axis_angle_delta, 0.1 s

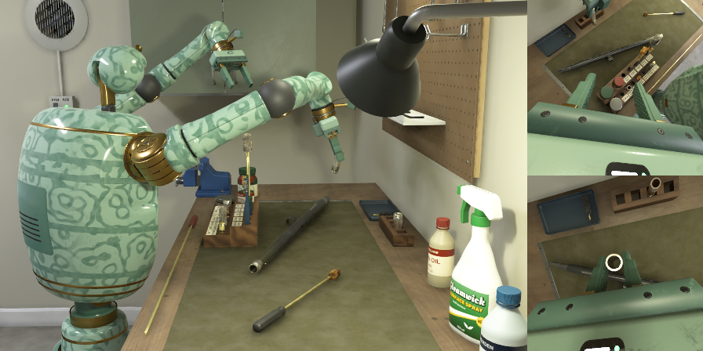R 624 -344 1117, 27 -20 -94, -67 -75 -3, 23. L 545 -5 1321, -7 -66 -75, -99 14 -2, 61. Base. Camera -645 -1377 1397, 67 71 -20, 73 -69 -1

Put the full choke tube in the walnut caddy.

right position: -3.1 5.0 2.5; rotation: 0.73 0.54 0.41 9.6; gripper: 0.1
left position: 0.0 0.0 0.0
base: 0.0 0.0 0.0
